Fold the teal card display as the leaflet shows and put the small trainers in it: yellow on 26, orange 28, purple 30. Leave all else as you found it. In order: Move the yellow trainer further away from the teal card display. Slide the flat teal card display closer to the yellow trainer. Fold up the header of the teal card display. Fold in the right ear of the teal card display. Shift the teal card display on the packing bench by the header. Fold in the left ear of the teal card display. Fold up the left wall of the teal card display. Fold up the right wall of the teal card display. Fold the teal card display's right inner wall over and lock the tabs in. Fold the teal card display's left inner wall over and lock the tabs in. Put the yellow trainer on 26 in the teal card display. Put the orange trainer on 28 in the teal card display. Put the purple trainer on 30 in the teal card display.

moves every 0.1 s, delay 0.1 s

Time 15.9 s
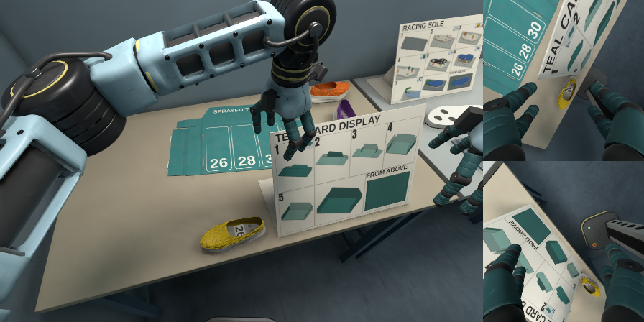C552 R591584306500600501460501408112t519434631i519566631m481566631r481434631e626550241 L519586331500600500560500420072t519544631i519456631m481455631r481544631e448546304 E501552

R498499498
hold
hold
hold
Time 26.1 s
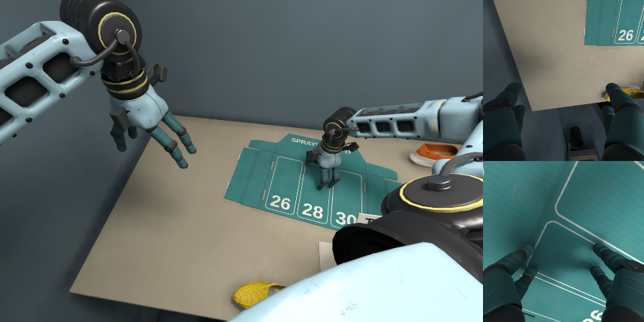C552 R564658357500600500521500402080t519452631i519548631m481548631r481452631e600556308 L459586325500600500595500468111t519566631i519434631m481434631r481566631e416546263 E466552

R489503503i500499500m500499501
R486503504m500498501
R483503505i500497501m500497501
R482503506m500496501
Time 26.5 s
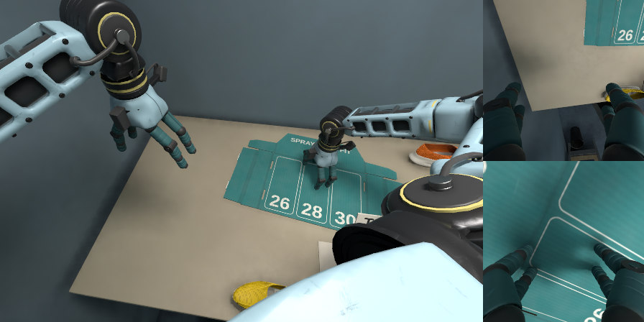C552 R561658359500600500521500402081t519452631i519549631m481551631r481452631e598558309 L458586325500600500595500468111t519566631i519434631m481434631r481566631e415546263 E466552

R480503507m500495501
R477503508r500499501
R474503508i500497500m500495501
R472504507
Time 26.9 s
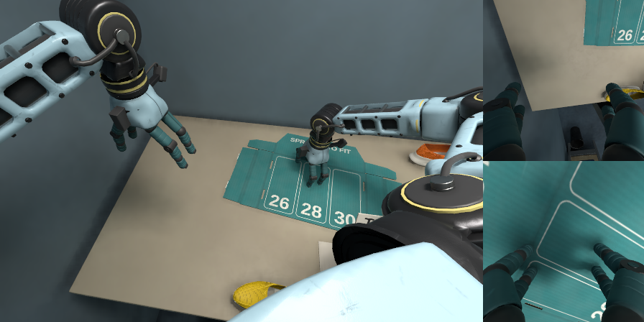C552 R555658361500600500521500402082t519451631i519549631m481550631r481452631e596561312 L458586325500600500595500468111t519566631i519434631m481434631r481566631e415546263 E466552

R470504505m500495500e483509514
R467504504t500501500e482509514
R465504504m500495500
R464504505r500501500
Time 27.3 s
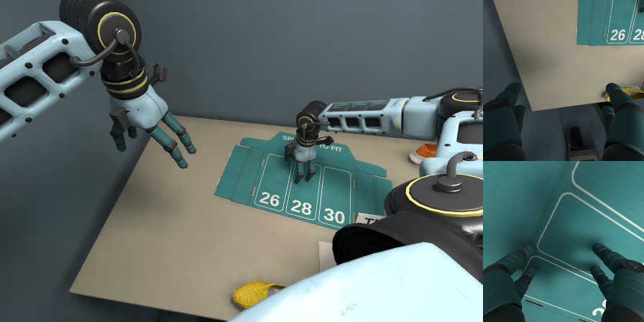C552 R545658364500600500521500402080t519451631i519548631m481548631r481451631e591563316 L458586325500600500595500468111t519566631i519434631m481434631r481566631e415546263 E466552

R462504505
R461503505r500502500
R460503505
R459503505
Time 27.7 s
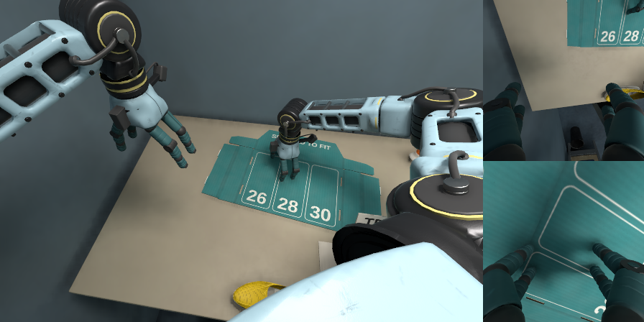C552 R533657366500600500521500402079t519452631i519548631m481548631r481451631e584567321 L458586325500600500595500468111t519566631i519434631m481434631r481566631e415546263 E466552

R458503505m500497501r500502501
R457503505
R457503505r500502501
R457504505i500499501
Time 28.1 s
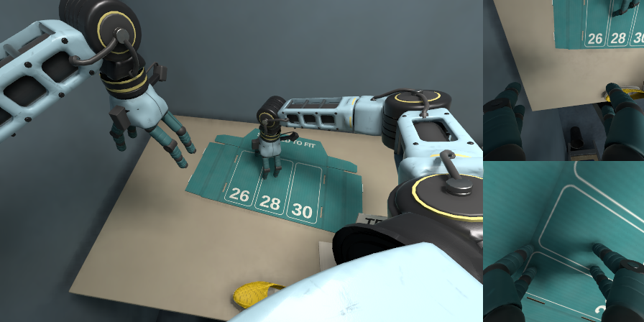C552 R520657368500600500521500402079t519452631i519547631m481548631r481451631e574571325 L458586324500600500595500468111t519566631i519434631m481434631r481566631e415546263 E466552

R457504505i500500501
R457504504
R458504498
R460504491i500499500m500498500r500502500
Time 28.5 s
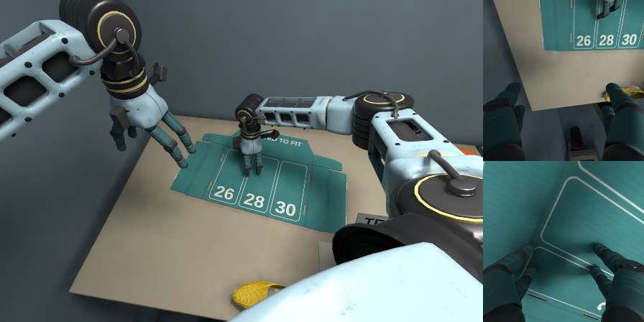C552 R505657371500600500521500402080t519452631i519549631m481547631r481452631e562574329 L458586325500600500595500468111t519566631i519434631m481434631r481566631e415546263 E466552

R464504484
R468504479m500499500
R474504474
R478504470i500499500
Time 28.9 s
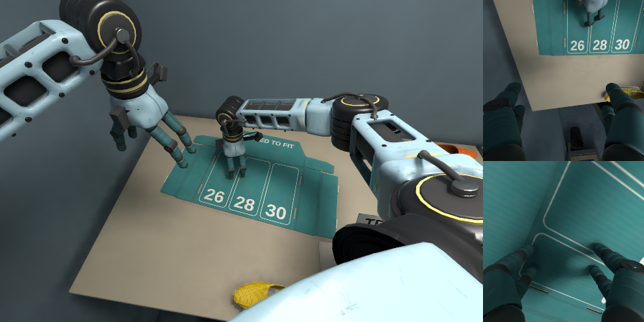C552 R493657367500600500521500402080t519452631i519548631m481546631r481451631e554576329 L459586324500600500595500468111t519566631i519434631m481434631r481566631e415546263 E466552

R484504467m500500501
R488504466m500501501
R492504467m500502501
R494504468i500501500m500505500
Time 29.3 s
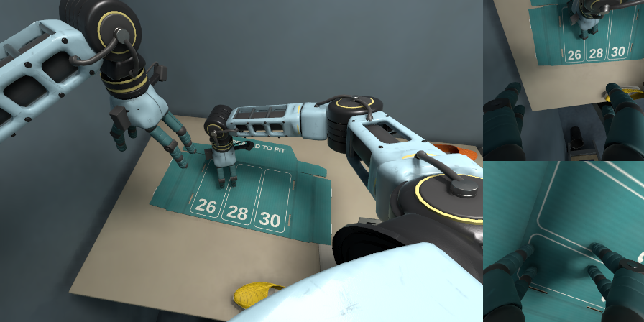C552 R487657357500600500521500402079t519452631i519547631m481543631r481452631e553577329 L459586324500600500595500468111t519566631i519434631m481434631r481566631e416546262 E466552

R496504470m500508500
R497504471m500510500
R497504474m500511500
R497504476m500512500r500500501
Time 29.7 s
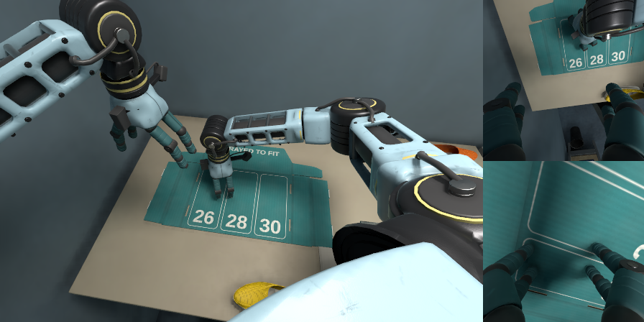C552 R485657348500600499521499402079t519452631i519547631m481541631r481453631e555578328 L459586324500600500595500468111t519566631i519434631m481434631r481566631e416546262 E466552

R498504479m500513499
R498504481m500513499
R499504484m500510499r500501500
R499504487i500502500m500500499r500503500
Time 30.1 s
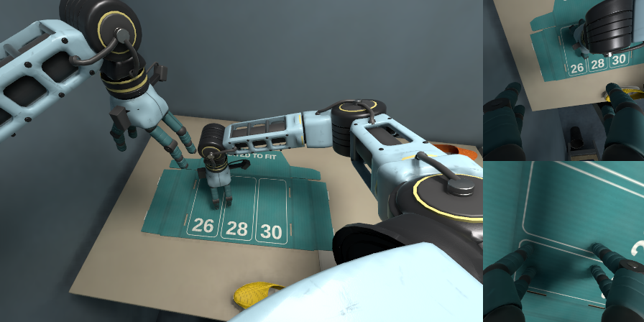C552 R484657341500600500521500402078t519452631i519546631m481552631r481450631e555578328 L459586324500600500595500468111t519566631i519434631m481434631r481566631e416546262 E466552

R499504490i500504500m500495500
R499504492i500505500m500493500r500504500
Ri500506500m500495501r500505500
hold
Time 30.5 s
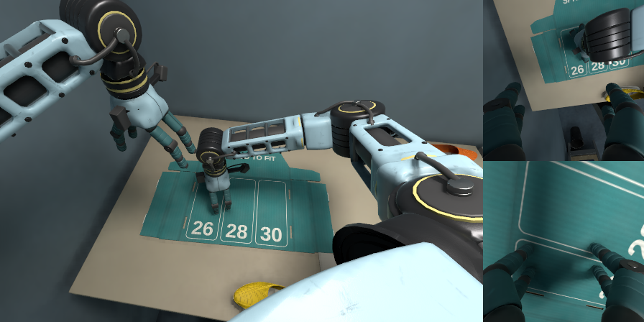C552 R483657338500600500521500402078t519452631i519546631m481551630r481450631e555579328 L459586324500600500595500468111t519566631i519434631m481434631r481566631e416546262 E466552

Ri500505500
Ri500505500
Ri500505500r500504500
hold
R500505498i500504500m500498500
R500506498r500503501
R498506498
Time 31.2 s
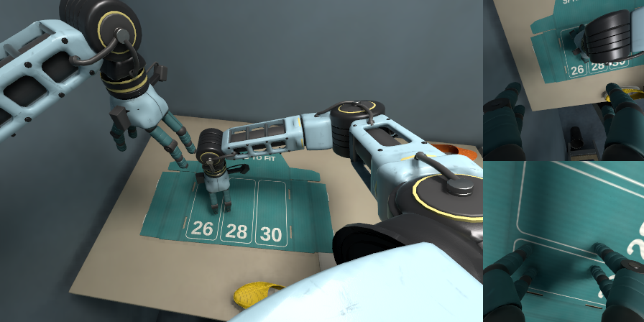C552 R483657338500600500521500402082t519451631i519550631m481549631r481453631e555579328 L459586324500600500595500468111t519566631i519434631m481434631r481566631e415546263 E466552

R496506499i500502500
R492506500t499502501i500501500
R487506501m500497501
R483506502i500499501
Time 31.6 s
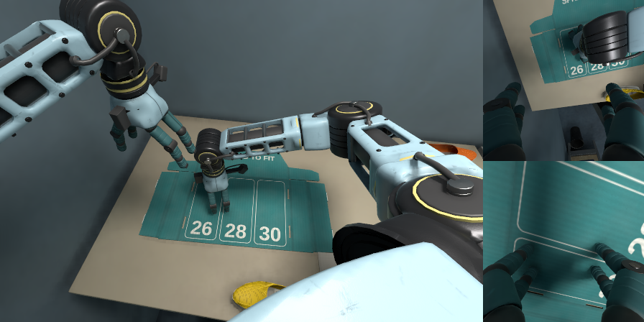C552 R481657339500600500521500402083t519452631i519551631m481549631r481453631e554579328 L458586325500600500595500468111t519566631i519434631m481434631r481566631e415546263 E466552

R479506504i500498501r500501501
R478506505i500497501m500496501r500500501
R477507505i500496501m500495501
R477507505i500495501r500499501
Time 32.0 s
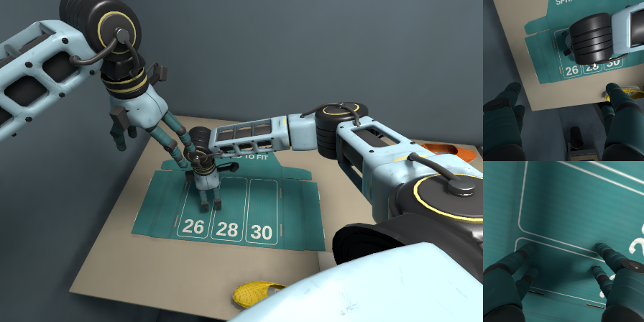C552 R475657340500600500521500402083t518453631i519552631m481550631r481454631e548580329 L458586325500600500595500468111t519566631i519434631m481434631r481566631e415546263 E466552

R478507504t500499500i500495500r500498501
R480507504i500494500m500494501
R483507503t500501500i500497501m500495501r500500501
R487507502t500506500i500491501m500490501r500508500
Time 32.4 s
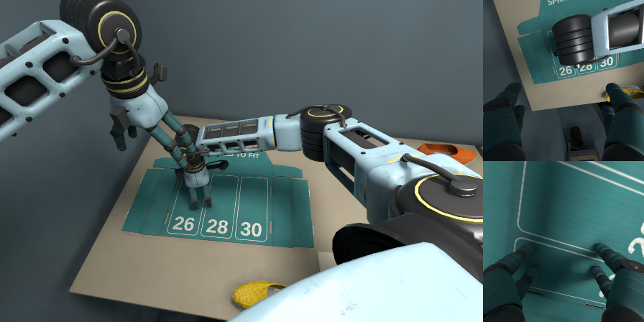C552 R468657342500600500521500402082t518452631i519550631m481549631r481453631e540581328 L458586325500600500595500468111t519566631i519434631m481434631r481566631e415546263 E466552

R490507501t500511500i500485501m500483500r500515500
R494507501t500512500i500482501m500481500r500517500
Rt500506500i500486500m500486500r500511500
Rt500501500i500492500m500496500r500504500
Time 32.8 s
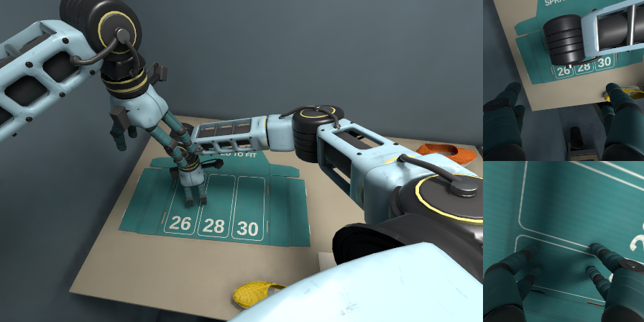C552 R465657343500600500521500402068t518460631i519544632m481539631r481460631e537581328 L458586325500600500595500468111t519566631i519434631m481434631r481566631e415546263 E466552

Rt500496500i500496500m500502500r500499500
Rt500495500i500499500m500504500r500498500
R500507499t500494500i500502500m500506500r500496500
R500507497i500503500m500507500r500495500
R499507494t500495500
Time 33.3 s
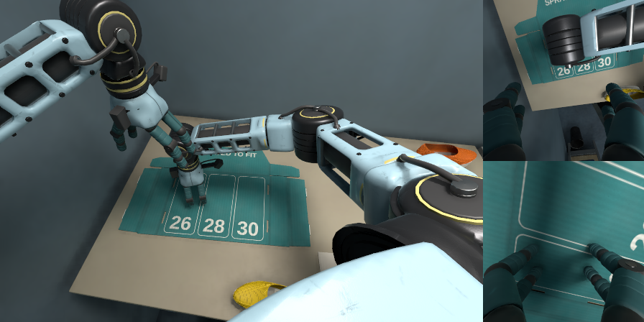C552 R465657343500600500521500402069t519458631i519542631m481538631r481460631e537581328 L459586325500600500595500468111t519566631i519434631m481434631r481566631e415546263 E466552

R498507489i500504500m500507500r500494500
R497507484
R496507479t500499500m500506500
R496507475
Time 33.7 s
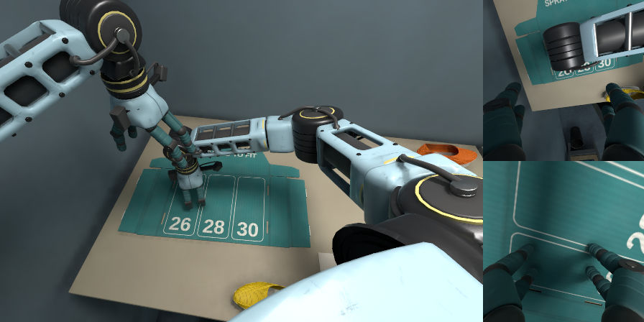C552 R464657339500600500521500402072t519453631i519541631m481541631r481454631e537581327 L459586324500600500595500468111t519566631i519434631m481434631r481566631e415546262 E466552

R496507473e498502498
R497507473
R497507475m500505500
R497507478r500499500
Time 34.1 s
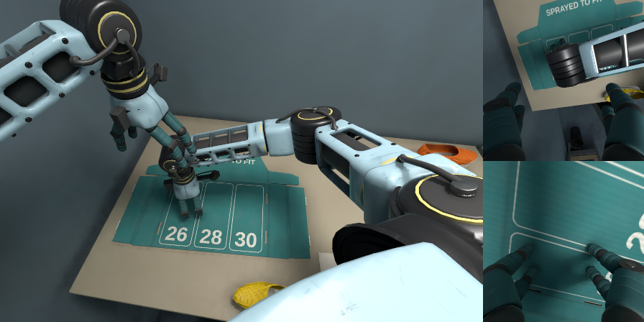C552 R463658332500600500521500402072t519452631i519540631m481541631r481454631e536581327 L459586324500600500595500468111t519566631i519434631m481434631r481566631e416546263 E466552

R498507482m500505501
R499507486i500507501
hold
R500507494
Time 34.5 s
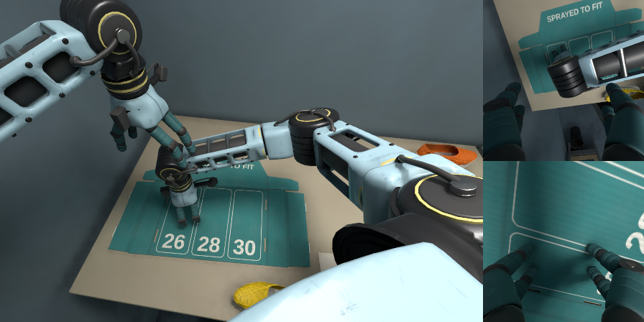C552 R462657327500600499521499402072t519452631i519540631m481543631r481453631e536582326 L459586324500600500595500468111t519566631i519434631m481434631r481566631e416546263 E466552

hold
hold
R501501496t500513499i500494500m500488499r500518495 L500489498t500487500i500512500m500512500r500488500
R501496497t500525497i500476497m500470495r500534490 L501479498e504485500
R502492504t500536493i500459488m500454486r500547481 L507472498t500488500i500511500m500512500r500488500e508476500
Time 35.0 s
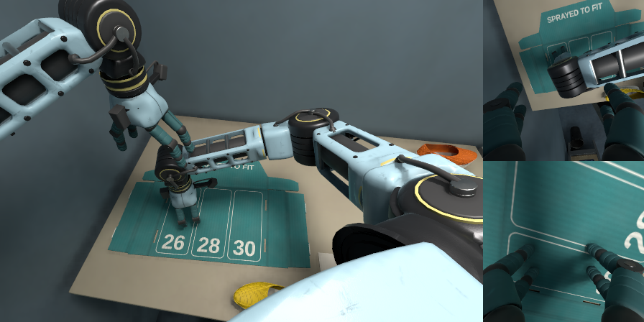C552 R462657326500600499521499402065t519457631i519539631m481540631r481460629e536582326 L459584324500600500595500468104t519560631i519439632m481439632r481561631e416546262 E466552

R505489514t500529490i500458485m500458482r500538480 L515473497i500510500m500510500r500490500
R510488530t500516491i500473488m500476485r500520486 L526482496t500495500i500504500m500504500r500496500
R515488541t500477497i500532498m500533498r500480494 L534492495t500496500i500504500m500504500r500496500
R512491533t500485489i500526491m500522490 L527500496t500499500i500501500m500501500r500499500
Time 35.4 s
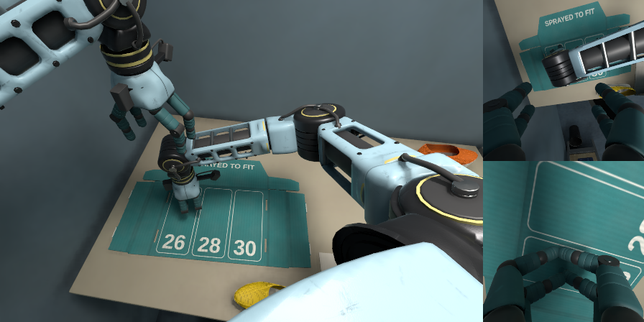C552 R465654333500600500521500402000t519487622i519500620m481505621r481495614e538580327 L465576324500600500595500468085t519550631i519449631m481449631r481551631e420538263 E466552

Rt500501490i500508490m500504490r500495497 Lt500493501i500512501m500512501r500488501
Rt500508489i500499488m500498489r500498497 Lt500498500i500502500m500502500r500498500
Rt500499496i500504494m500504495r500494499 Lt500489500i500514500m500515500r500485500
L499499497t500502499i500497499m500497499r500503499
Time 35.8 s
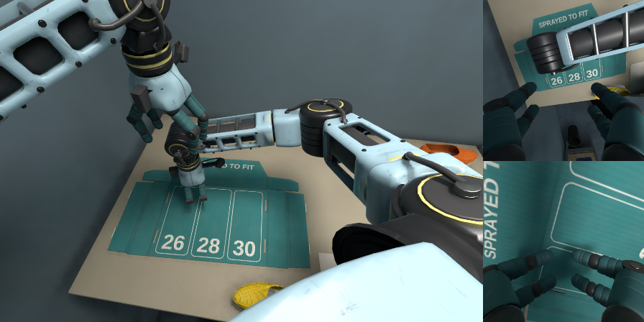C552 R467652339500600500521500402021t519481611i519518612m481518611r481483610e540578328 L470576323500600500595500468074t519546631i519455632m481455632r481545632e423538264 E466552

hold
Rm500503500 Lt500506500
Ri500501500 L500500499
R500499499
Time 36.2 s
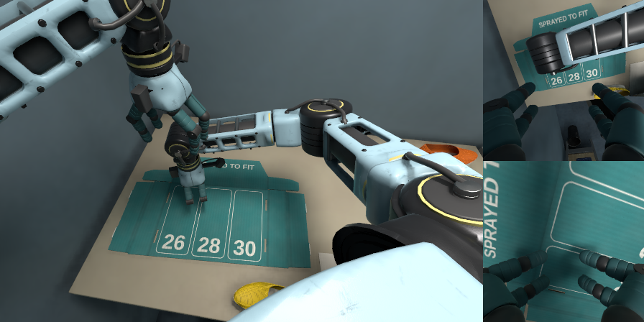C552 R467652339500600500521500402036t519474611i519526610m481526610r481474611e540578328 L470576323500600500595500468078t519547631i519453631m481453631r481547631e423538264 E466552

R505494506499500500500 L507510496
R513488515498501500500 L518523492
R525487528496502499500 L522536490
R534491536494503499500 L518544490
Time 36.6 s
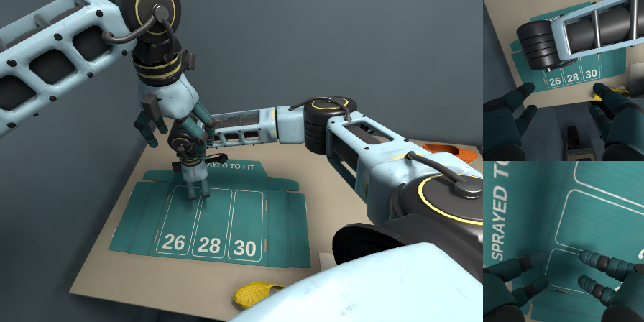C552 R470650342500600498521498402036t519474611i519526610m481526610r481474611e542577329 L474581322500600500595500468079t519548631i519452631m481452631r481547631e424539265 E466552

R542498544492504498500 L511548491
R545503548491504498500 L507550491
R545508548492504498500 L504551489
R543512546492504499500 L501554486
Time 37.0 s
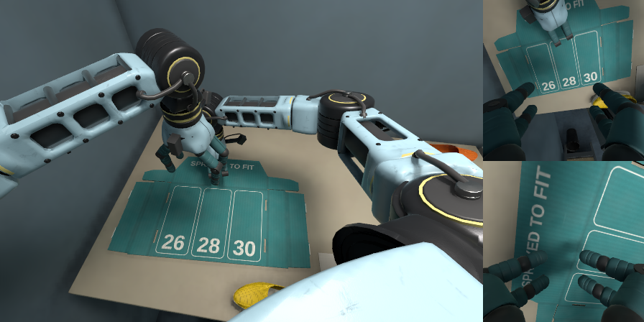C552 R484649358502599488516488402036t519474611i519526610m481526610r481474611e548575330 L478598319500600500595500468079t519548631i519452631m481452631r481547631e423547265 E466552

R538517539494504499500 L499555484
R531522532495503498500 L498556483
R520519520497502498500 L495554480500497499500
L491552474500494499500
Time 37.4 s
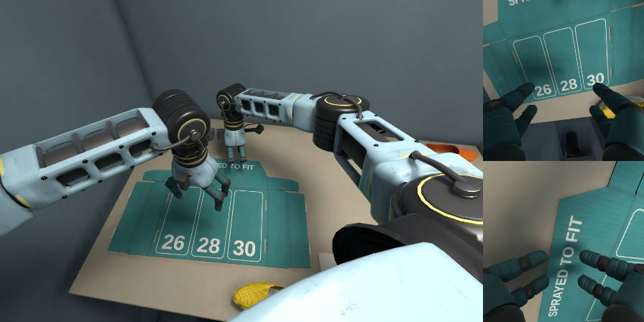C552 R497656371502598480512479403036t519474611i519526610m481526610r481474611e546576329 L477617314500600500595500468079t519548631i519452631m481452631r481547631e420556264 E466552

R503503502 L487554469500490500500
L486560467500486500500
L488563472500486500500
R500499498 L492562480500487500500
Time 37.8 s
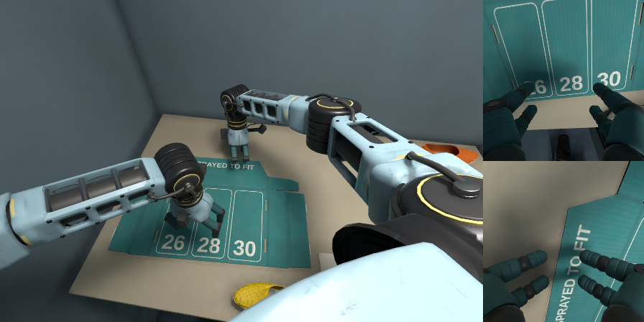C552 R499658373503598479511479403036t519474611i519526610m481526610r481474611e544577329 L474637305500600500598500480079t519548631i519452631m481452631r481547631e414564260 E466552

L495551489500491500500
L498539495
L499526498
L500517498
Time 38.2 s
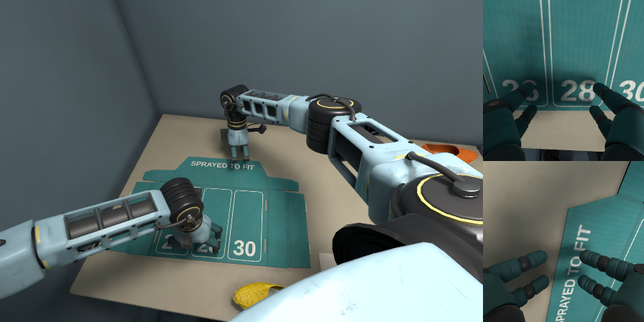C552 R499658373503598479511479403036t519474611i519526610m481526610r481474611e544577329 L472654301500600500600500490079t519548631i519452631m481452631r481547631e414574257 E466552

L499512498
L499510498
L499510499
L499511499
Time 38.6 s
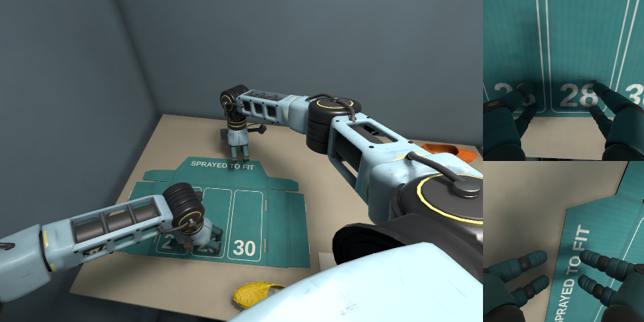C552 R498658373503598479511479403036t519474611i519526610m481526610r481474611e543577329 L472657302500600501600500490079t519548631i519452631m481452631r481547631e415576258 E466552

hold
Lm500500501r500501501
Lt500501500
Lr500502501
hold
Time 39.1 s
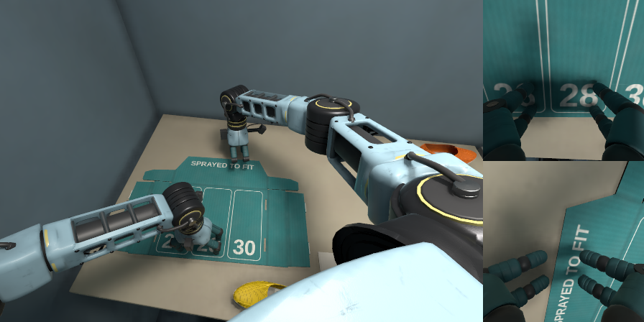C552 R498658373503598479511479403036t519474611i519526610m481526610r481474611e543578330 L472657302500600500600500490079t519548631i519452631m481452631r481547631e415576258 E466552

hold
R499499501 Li500500501m500500501
hold
hold
Lm500500501r500502501
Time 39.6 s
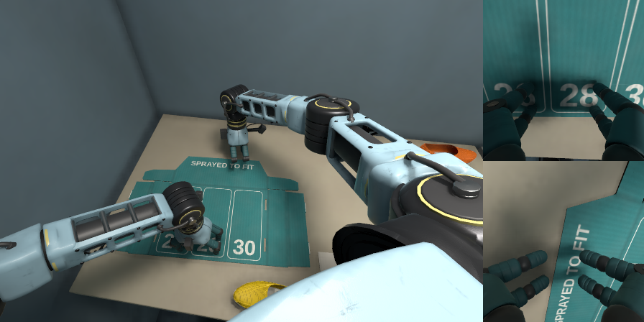C552 R498658374503598479511479403036t519474611i519526610m481526610r481474611e542578330 L472657302500600500600500490079t519548631i519452631m481452631r481547631e415576258 E466552

hold
Lr500503501
R500502500
R500506498
R499510496
R499510495
